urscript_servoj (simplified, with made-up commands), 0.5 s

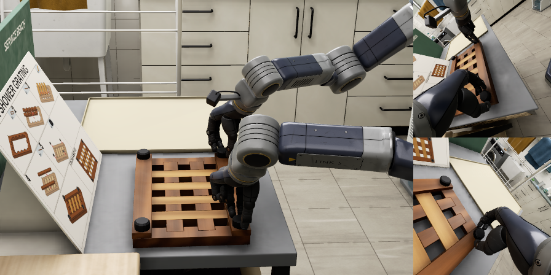R joints 5 54 -53 59 3 -102 95, 608 -149 931, 0 0 -100, 46 -89 0, 31, tips 14 23 124, 24 69 125, 6 70 125, -10 41 57, -22 41 51. L joints 27 62 -59 46 84 -77 -72, 606 155 932, 0 0 -100, -19 98 0, 30, tips 16 -24 124, 24 -70 125, 6 -70 125, -10 -41 57, -22 -42 51. Torso joints 657. Base. Camera 759 1162 1545, -8 -91 -41, -100 8 2
right: servoj([0.0955, 0.9393, -0.9222, 1.0319, 0.0544, -1.7730, 1.6547])
right: rq_move(173)
right: set_thumb([0.014, 0.023, 0.124])
right: set_index([0.024, 0.069, 0.125])
right: set_middle([0.006, 0.070, 0.125])
right: set_ring([-0.010, 0.041, 0.057])
right: set_little([-0.022, 0.041, 0.051])
left: servoj([0.4672, 1.0823, -1.0243, 0.8041, 1.4665, -1.3483, -1.2573])
left: rq_move(174)
left: set_thumb([0.016, -0.024, 0.124])
left: set_index([0.024, -0.070, 0.125])
left: set_middle([0.006, -0.070, 0.125])
left: set_ring([-0.010, -0.041, 0.057])
left: set_little([-0.022, -0.042, 0.051])
set_torso([0.657])
set_base([0.000, 0.000, 0.0000])

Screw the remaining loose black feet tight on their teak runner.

right: servoj([0.4366, 0.8389, -1.1156, 1.3592, 0.2042, -1.3876, 0.9920])
right: rq_move(161)
right: set_thumb([0.014, 0.021, 0.124])
right: set_index([0.024, 0.072, 0.125])
right: set_middle([0.006, 0.071, 0.125])
right: set_ring([-0.010, 0.041, 0.063])
right: set_little([-0.021, 0.039, 0.057])
left: servoj([0.6503, 0.9288, -1.1591, 1.2630, 0.9639, -1.0668, -0.2238])
left: rq_move(160)
left: set_thumb([0.015, -0.021, 0.124])
left: set_index([0.023, -0.073, 0.125])
left: set_middle([0.006, -0.072, 0.125])
left: set_ring([-0.010, -0.041, 0.063])
left: set_little([-0.021, -0.039, 0.059])
set_base([0.000, 0.000, -0.0002])
